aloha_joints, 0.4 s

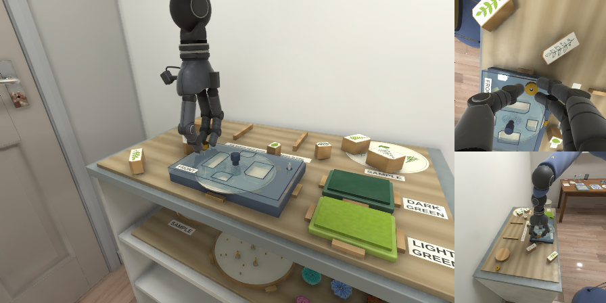R joints 114 43 -118 118 -72 10 149, 673 -231 73, -1 0 -100, 97 23 -1, 20, tips 0 -23 176, 15 21 177, -15 20 177. Torso joints 611. Camera 321 -587 276, 70 57 -43, 61 -79 -5
[1.986, 0.742, -2.058, 2.055, -1.260, 0.180, 2.601, 0.13, 0.000, -0.023, 0.176, 0.015, 0.021, 0.177, -0.015, 0.020, 0.177, 0.611]

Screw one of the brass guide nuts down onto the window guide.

[2.018, 0.731, -2.105, 2.060, -1.224, 0.183, 1.822, 0.20, 0.000, -0.027, 0.176, 0.015, 0.025, 0.177, -0.015, 0.026, 0.177, 0.612]
